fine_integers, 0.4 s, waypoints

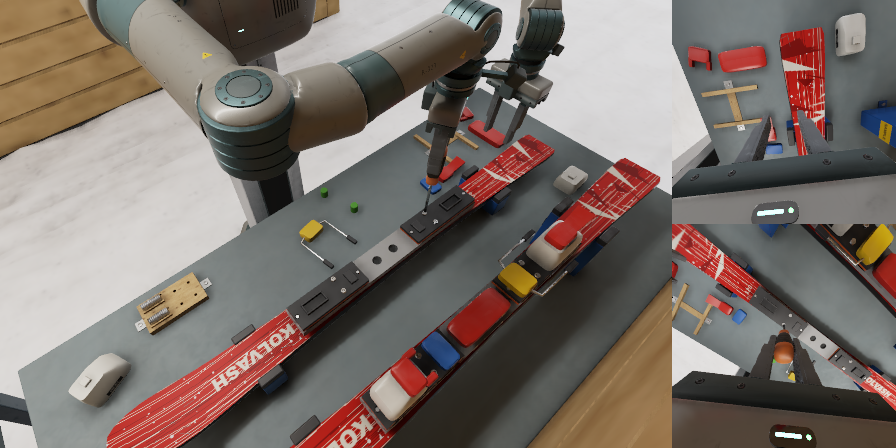R 528 102 266, 0 0 -100, 47 -88 0, 29. L 489 403 144, 0 0 -100, 100 0 0, 50. Base. Camera 833 -361 801, -48 33 -81, 62 78 -4
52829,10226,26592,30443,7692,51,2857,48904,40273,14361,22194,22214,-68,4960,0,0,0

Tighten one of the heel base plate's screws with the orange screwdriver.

52888,10220,25605,30707,6571,5,0,48909,40268,14355,22195,22214,-67,4960,1,-4,2
